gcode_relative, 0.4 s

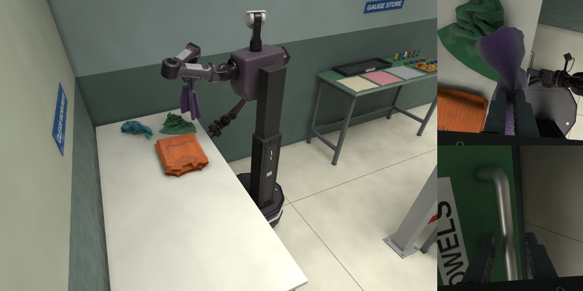R 359 208 685, 13 81 -58, -9 -57 -82, 35. L 366 295 1136, 21 -1 -98, -4 -100 0, 8. Base. Camera -1201 1016 1921, 69 -41 -60, -53 -85 -3

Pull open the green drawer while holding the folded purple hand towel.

T1 G91 G1 X0.5 Y0.3 Z-0.5 A-0.1 B0.2 C0.0 S21.4
T2 G91 G1 X0.0 Y0.0 Z0.0 A0.0 B0.0 C0.0 S5.6
